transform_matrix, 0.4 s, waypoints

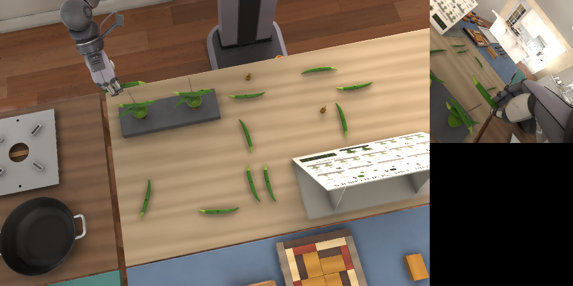R 504 -511 255, 5 6 -100, 99 9 6, 6, tips 13 30 104, 20 49 105, 6 48 105, -8 36 47. Base. Camera 984 -310 1109, -31 3 -95, 19 98 -3
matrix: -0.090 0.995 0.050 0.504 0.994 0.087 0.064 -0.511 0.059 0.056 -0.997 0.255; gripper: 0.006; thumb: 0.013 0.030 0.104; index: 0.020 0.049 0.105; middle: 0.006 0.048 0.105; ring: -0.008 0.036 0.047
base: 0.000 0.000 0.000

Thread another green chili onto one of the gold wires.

matrix: -0.075 0.996 0.051 0.503 0.996 0.072 0.061 -0.511 0.057 0.055 -0.997 0.239; gripper: 0.000; thumb: 0.015 0.044 0.099; index: 0.019 0.043 0.103; middle: 0.005 0.041 0.101; ring: -0.008 0.034 0.049
